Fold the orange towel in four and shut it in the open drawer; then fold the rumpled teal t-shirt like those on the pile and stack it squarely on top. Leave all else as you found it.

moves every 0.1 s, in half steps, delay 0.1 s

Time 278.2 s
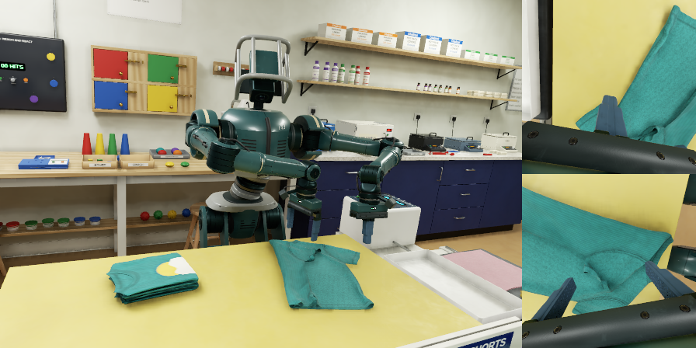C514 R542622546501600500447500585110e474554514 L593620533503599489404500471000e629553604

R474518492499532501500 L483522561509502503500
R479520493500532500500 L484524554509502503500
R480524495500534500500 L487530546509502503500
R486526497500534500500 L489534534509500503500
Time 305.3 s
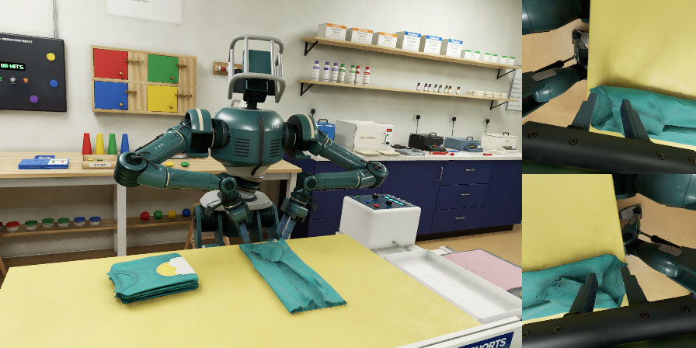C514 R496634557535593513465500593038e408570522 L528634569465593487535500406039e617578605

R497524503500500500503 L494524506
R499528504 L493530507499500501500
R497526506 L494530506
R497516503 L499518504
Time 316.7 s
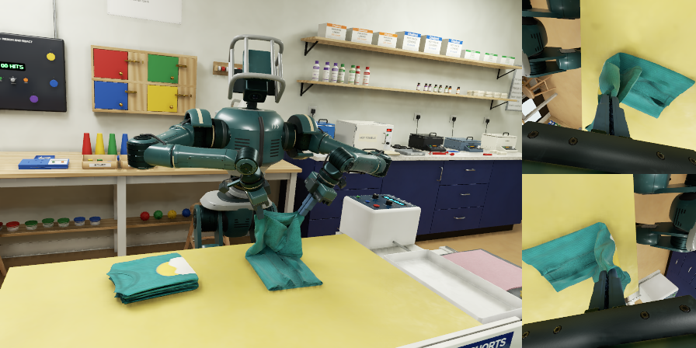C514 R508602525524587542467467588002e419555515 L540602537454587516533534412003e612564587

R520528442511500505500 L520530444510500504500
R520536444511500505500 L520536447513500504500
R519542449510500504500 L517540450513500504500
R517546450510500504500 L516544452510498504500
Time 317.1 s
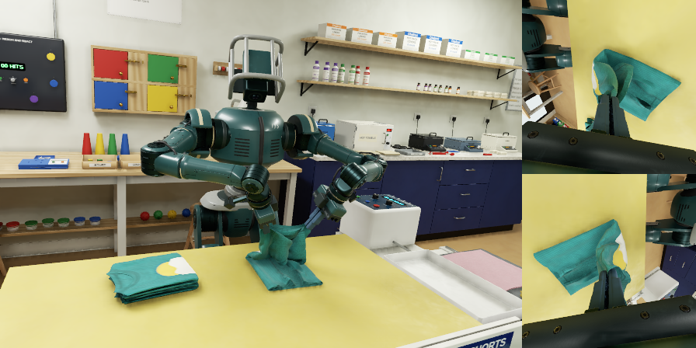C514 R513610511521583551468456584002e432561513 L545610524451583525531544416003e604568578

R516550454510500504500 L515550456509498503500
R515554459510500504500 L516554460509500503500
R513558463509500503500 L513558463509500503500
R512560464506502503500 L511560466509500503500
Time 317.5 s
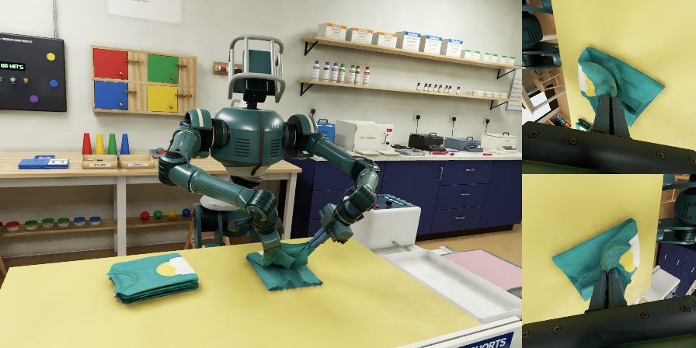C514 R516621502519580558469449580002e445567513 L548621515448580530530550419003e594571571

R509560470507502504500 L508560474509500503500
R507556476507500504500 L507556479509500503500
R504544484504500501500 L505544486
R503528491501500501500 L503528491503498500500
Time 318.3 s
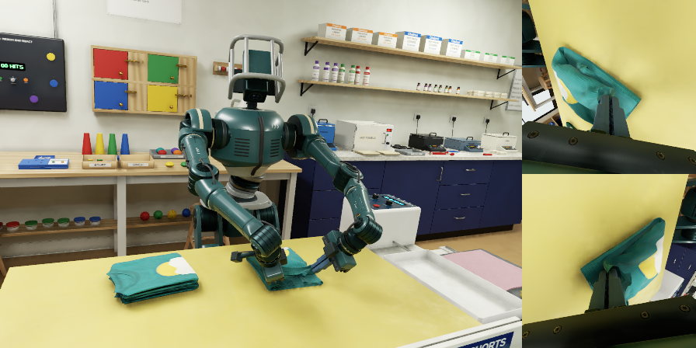C514 R518635496517577562471444577002e462573518 L550635510447577535529556422003e580575563

R499500499
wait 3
R499504501 L500504503501500501500
R497510506501500501500 L499510504
R497512506 L499512504504500501500
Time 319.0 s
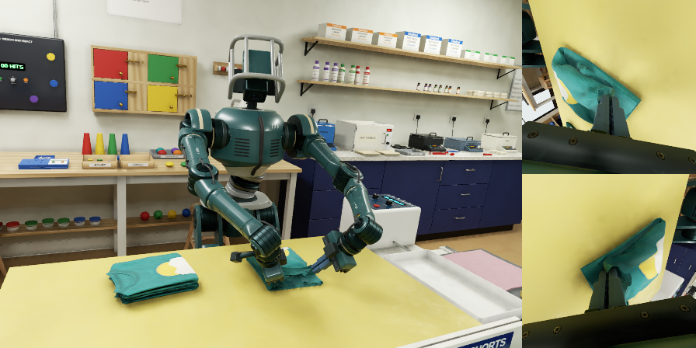C514 R518636497517577562471443577002e462573518 L550636510446576535529556423003e580576564

R497510506 L500512503
L500508503
R499504501 L500502503
hold
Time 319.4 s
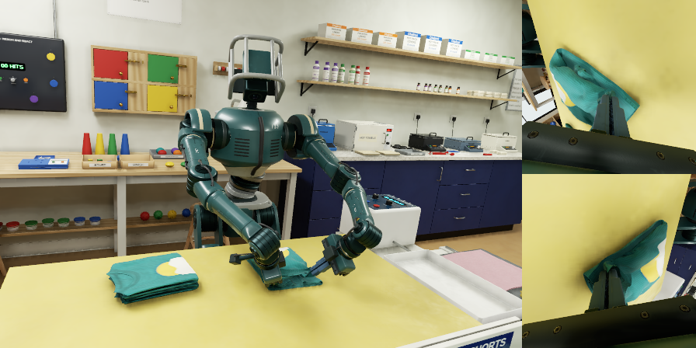C514 R517637497517576562471443577002e461574518 L550637511446576537529558424003e579576563

hold
hold
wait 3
R501498499503500500510 L500498497500502500510
R503492497500500500526 L501494496497502500526
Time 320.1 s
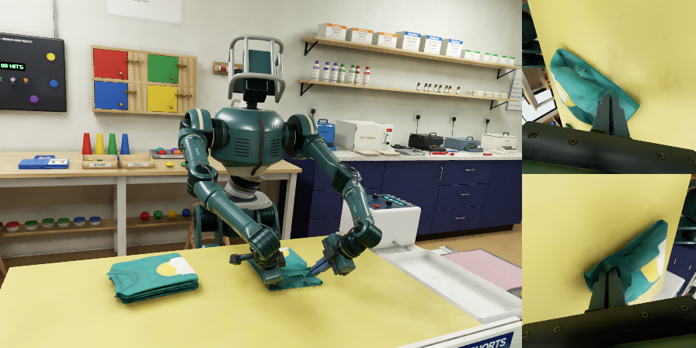C514 R517637497516576562471443577002e461574518 L550637511446576537529558424003e579576563

R501478490494500497500 L508480491491500497500
R498464482486498495521 L514464488486498495523
R493452485477498492500 L517450494480500492500
R486446492476500491512 L517446502476500491514
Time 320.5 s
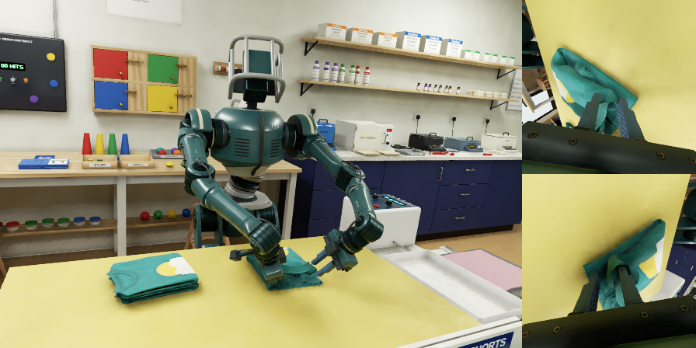C514 R517631495518580557469449580038e453570515 L551632509448580531530551419037e587573567

R482446496476502491500e413458484 L517446508473500491500
R483448500476500491508 L513448512476500491508
R482452507479498493500 L509450517479500491500
R481456515480498495508 L506454522481500491507
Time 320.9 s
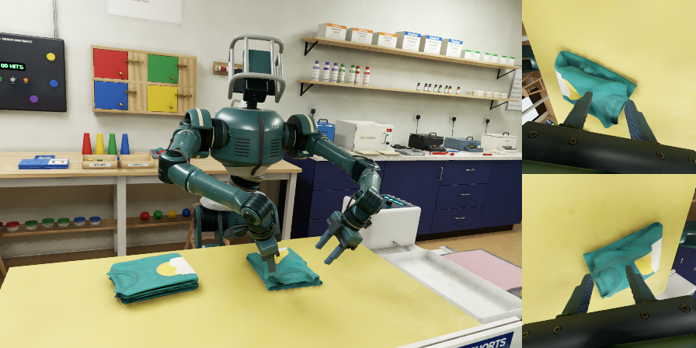C514 R514620494524588541466468588055e436561513 L555620511455588515533532411055e602568576

R478456520479500496500 L503458528483502489500e543472539
R477458527479500496507 L501460534483502489508
R475460535482498496500 L497460541483502489500
R474464539482498496508 L495462543483500489508
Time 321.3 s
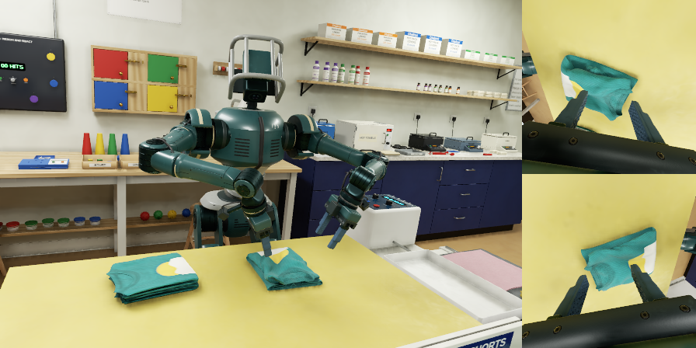C514 R509611499527593527465483592070e423555514 L555611517463593503535517408070e610563584

R474466542482500496500 L493466545484500490500
R476470543483500498500 L491472547486502492500
R482480536487498499500 L492480537489502495500
R488488524493498499500 L493488524493500496500
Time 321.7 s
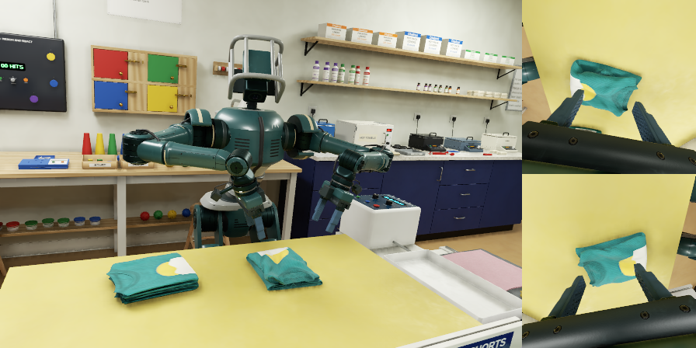C514 R503604508529595514465497594078e413551517 L554604527469595491535503406078e616559592

R495496511497500500500
R499498504500500500503 L500500503500500500503
hold
R500500500 L500500500
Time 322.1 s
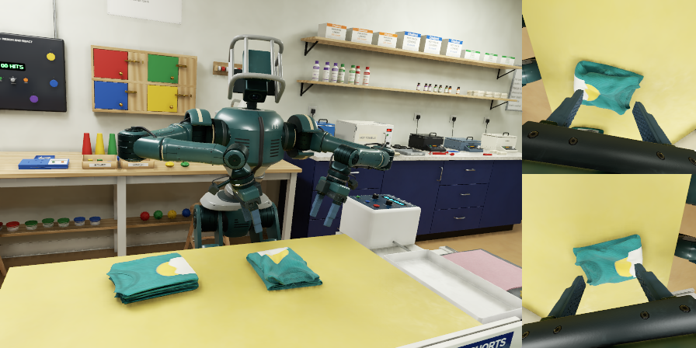C514 R502602510529595512464500593081e412551517 L553603529470595489535500406081e617559593

hold
hold
hold
R506508506 L493506502
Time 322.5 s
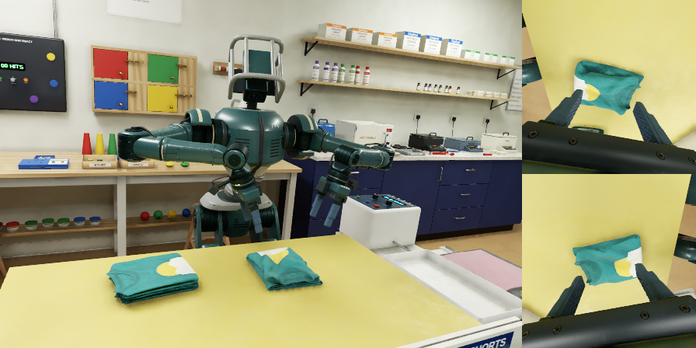C514 R502603510529595512464499593081e412551517 L553603529470595489535500406081e617559593

R512516511500500497500 L484516502499500501500
R519530521501500493500 L472530503497500506500
R523542528504500490500 L462542505496500510500
R528550529504500487500 L458550507496500513500
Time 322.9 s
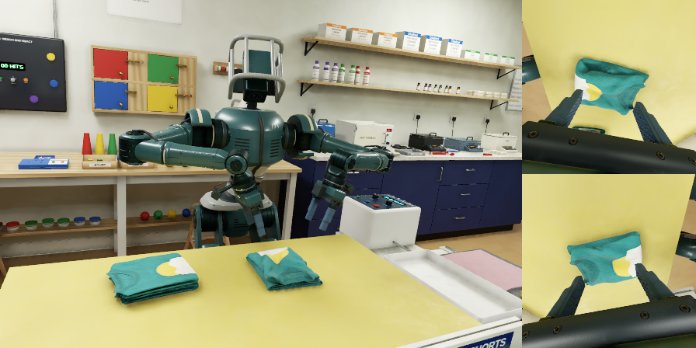C514 R506609514533593513464500593081e413555517 L547609530467593487535500406081e616563593

R528554529504502487500 L459552508495500514500
R526554528504502487500e504526501 L463554506495500511500
R522554524504500487500 L469556506496500510500
R517556519503500491500 L472558506497500509500
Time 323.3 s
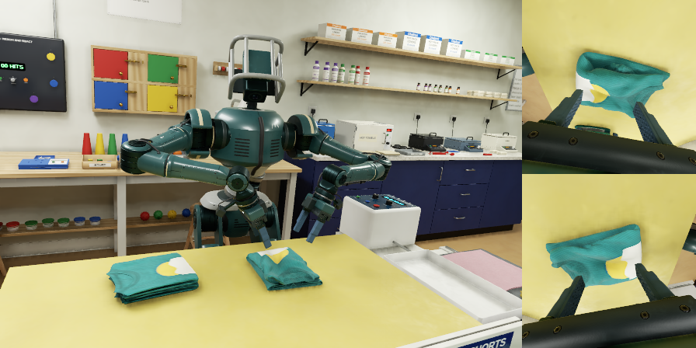C514 R511621520542589516465500594081e414561518 L539621532458590484535500406081e614571594

R515558517 L476560505
R513558515501500499500 L480560503499500501500
R510554513 L485556505
R506542508 L490544504
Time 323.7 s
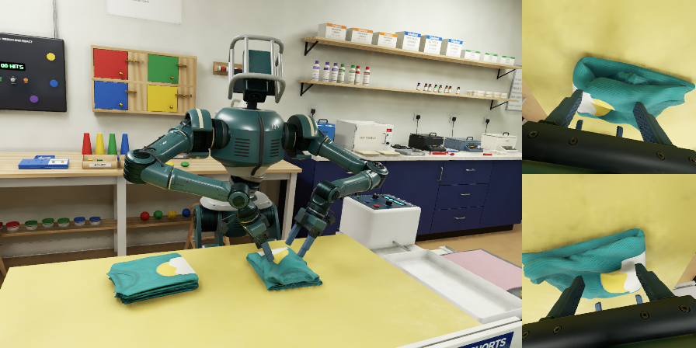C514 R514633523544588517465500594081e417568518 L535634533457589484535500406081e612578594

R502526504 L496528502500500500497e496506499
R501512501500500500497 L497514500
hold
R500500500 L500500500
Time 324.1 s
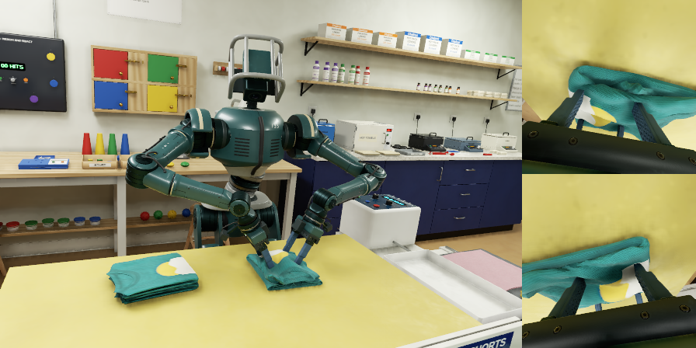C514 R515637524544588517465500594078e418570518 L534637533457589484535500406078e611578594

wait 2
L500500500500500500503
R500500500500500500503
hold
L500500500500500500497
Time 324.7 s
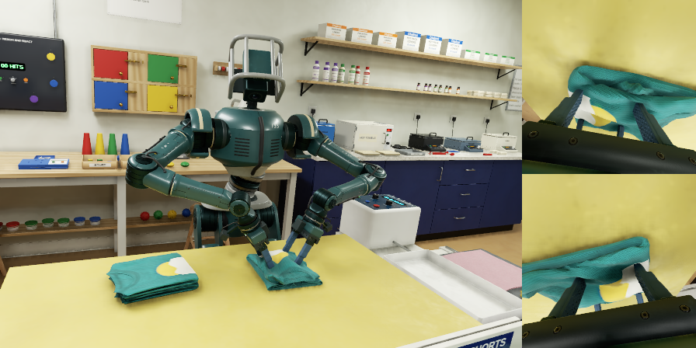C514 R515637524544588517465500594081e418570518 L534637533457589484535500406081e611578594

R500500500500500500497
hold
hold
hold
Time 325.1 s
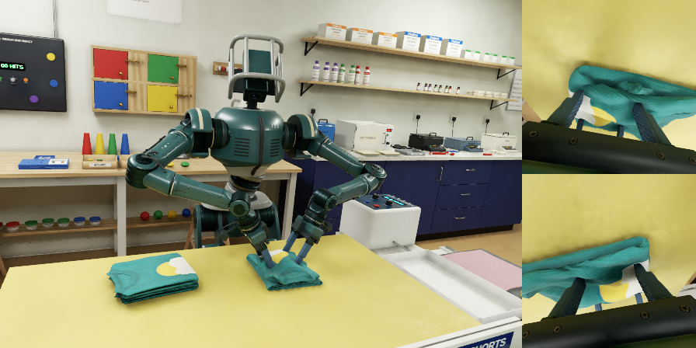C514 R515637524544588517465500594078e418570518 L534637533457589484535500406078e611578594

R503504500 L499504499
R503506500 L499506499500500500503
R501506501 L497506500
R501504501500500500503 L496506499
R504506501 L496506499500500500497
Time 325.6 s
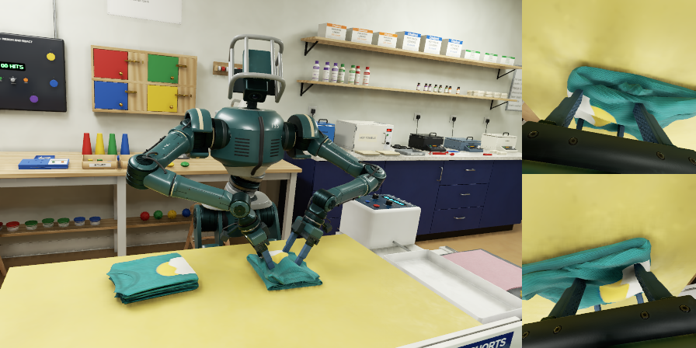C514 R515638524544588517465500594078e418570518 L534638533457589484535500406081e611579594

L497506500
R501504501500500500497 L497506500
R501504501
L500504500
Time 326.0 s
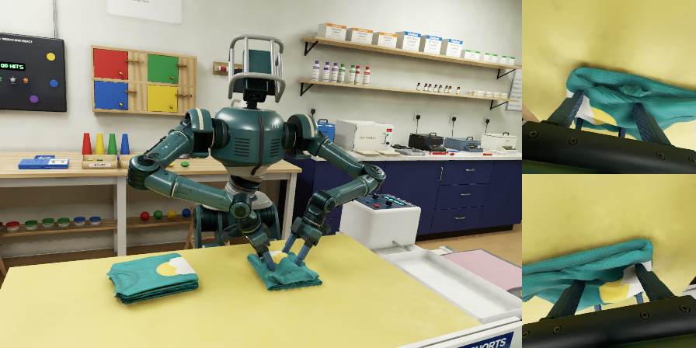C514 R516639524544588517465500594078e419571518 L533639533457589484535500406078e610580593

R500504500 L500506500
R497504500 L501506501500500500503
R496504499 L506506503
R496506499500500500503 L507506504
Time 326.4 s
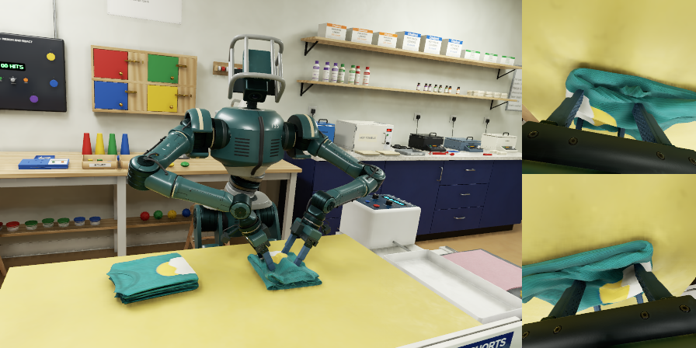C514 R515639524544588516465500594078e418571518 L533639533456588483535499406080e611580594

R494506497 L506508503
R493508496500500500497 L507508501501500499497
R493508499 L509508503
R493508499 L510510504
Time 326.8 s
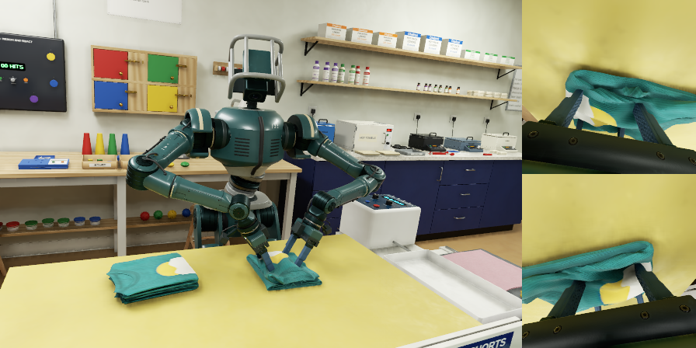C514 R515639524545588516465501594078e417571519 L534640533456588483535499406078e611580595

R493510499 L509510505
L507510504
R494508497
R494508497500500503503
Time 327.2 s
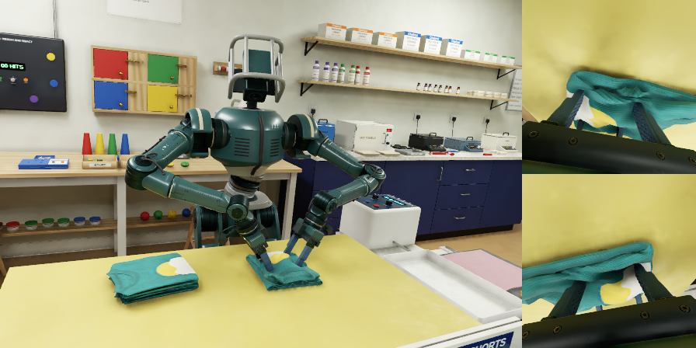C514 R514639524545588516465501594077e417571519 L535640533456588483535499406077e611580595

L506510503503500500503
hold
hold
hold
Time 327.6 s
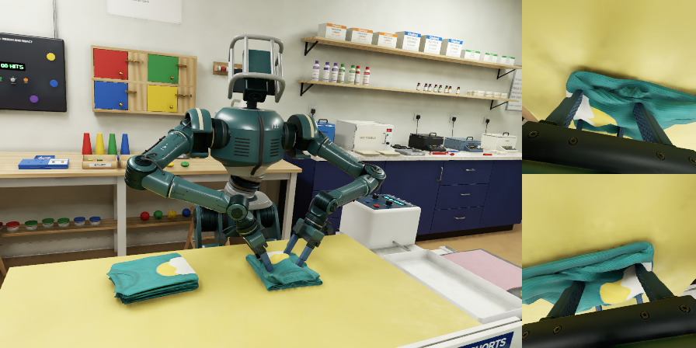C514 R514639524545588516465501594080e417571519 L535640533455588483535499406080e612580596

hold
L504510501503498497500
hold
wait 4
R493508499 L509510503
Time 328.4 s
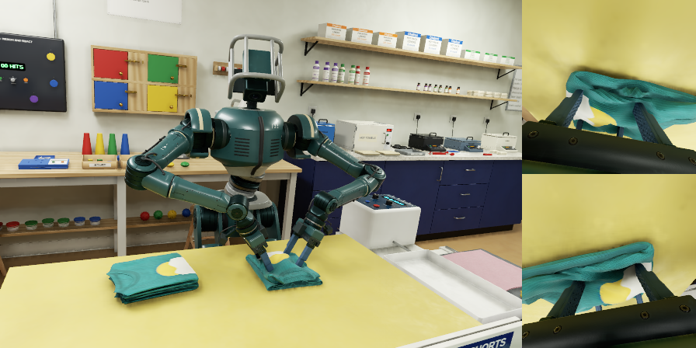C514 R514639524545588516465501594080e417571519 L535640533456588483535499406080e612580595

R490508496 L511508505
R486508495 L514510505
R486510495 L514510505
R486510495500500503497 L514510505
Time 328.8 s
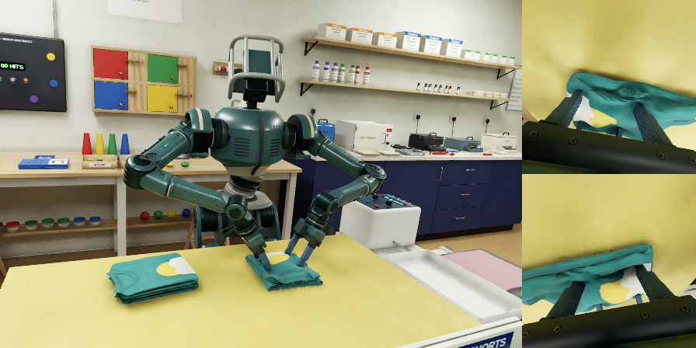C514 R513639523545588516465501594080e415571519 L536640534456588482535499406080e612579597

R486510495 L514512505503500497497
R486512495 L514512505
R484512493 L514512505
R484512493 L517512505
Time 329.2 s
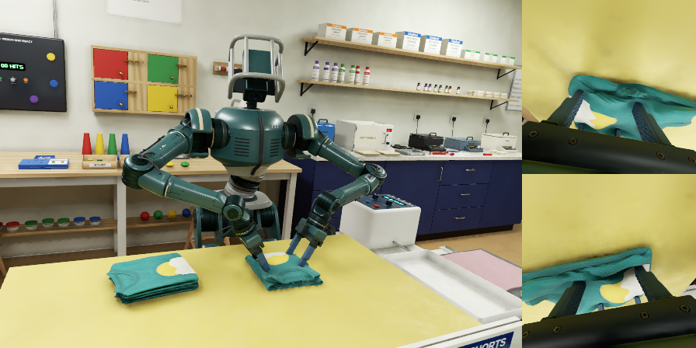C514 R511639523545587517464501593077e414571520 L537640534455588483535499406077e613579598

R483512492 L517512505
R484512493500502506500 L517514505
R487512496500502506503 L513514504503498497503
R490512496
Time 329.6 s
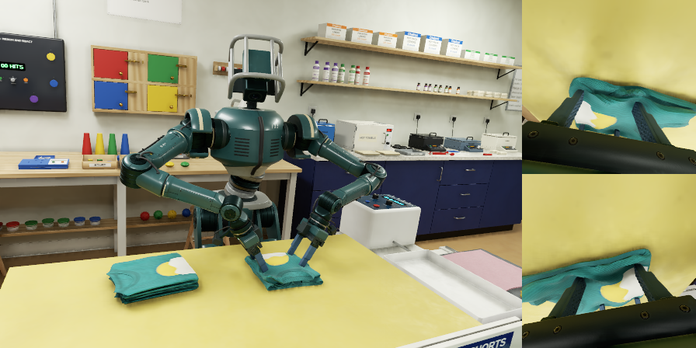C514 R510639522545588517465501593080e413571520 L538640535455587482535499406077e614579599

hold
hold
hold
hold
hold
